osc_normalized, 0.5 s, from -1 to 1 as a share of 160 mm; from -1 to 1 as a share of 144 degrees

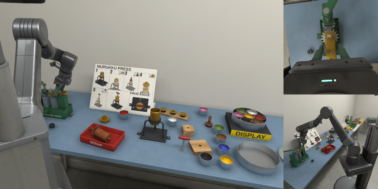R 625 -244 980, 30 30 -91, 71 -70 0, 50. Base. Camera -604 -27 1533, 75 -50 -43, -54 -84 3

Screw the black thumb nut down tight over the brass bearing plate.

[-0.008, 0.006, 0.126, -0.003, -0.001, 0.005, 0.10, 0.000, 0.000, 0.000]
